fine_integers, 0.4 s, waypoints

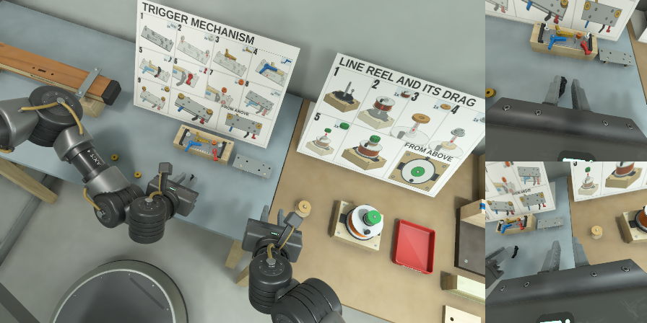R 538 -222 146, 69 32 -65, 42 -91 0, 24. L 500 7 49, 72 18 -67, 25 -97 1, 22. Base. Camera 309 -231 843, 37 18 -91, 61 -79 9
53787,-22178,14574,-26348,-5764,-12192,2359,50045,719,4932,-27633,-3526,-12330,2184,0,0,0

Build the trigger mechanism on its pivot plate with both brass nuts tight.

53807,-22156,14567,-26346,-5765,-12190,2359,50060,655,1858,-27413,-4061,-12212,2184,5,2,-5
